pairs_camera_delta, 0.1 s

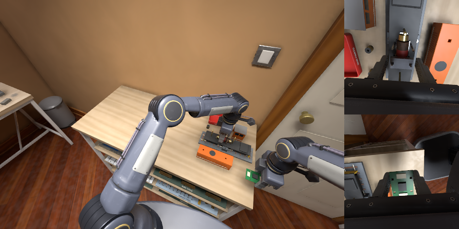R 337 251 545, 0 69 72, -42 65 -63, 45. L 260 109 727, 0 69 72, -43 65 -63, 57. Base. Camera 684, 0 -69 -72

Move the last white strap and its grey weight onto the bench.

R: position x=+0 y=+0 z=+0 grip=-8 | L: position x=+0 y=+0 z=+0 rotation rx=+0.1 ry=+0.1 rz=-0.1 grip=-20 | base forward=+0 left=+0 turn_left=+0.0
